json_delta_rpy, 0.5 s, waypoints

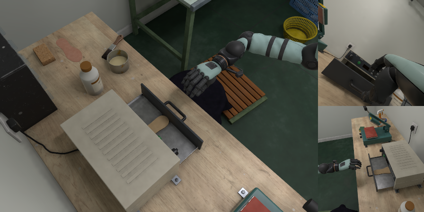R 397 237 122, 33 65 -68, 31 61 73, 56, tips 15 11 124, 24 82 125, 5 82 126, -14 82 121, -36 83 110. Base. Camera 322 782 941, 19 -47 -86, -93 -37 -1

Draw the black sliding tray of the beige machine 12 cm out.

{"done": true}
